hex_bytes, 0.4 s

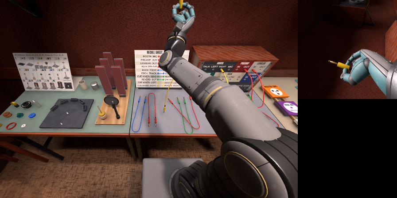R 106 86 513, -34 -60 73, 90 0 43, 1, tips 15 29 90, 17 47 92, 6 38 52. Base. Head 0 49. Camera 709, 0 75 66, 100 0 0

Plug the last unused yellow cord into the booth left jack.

800800800800800800FFF800800800800800800800800800800800800800800
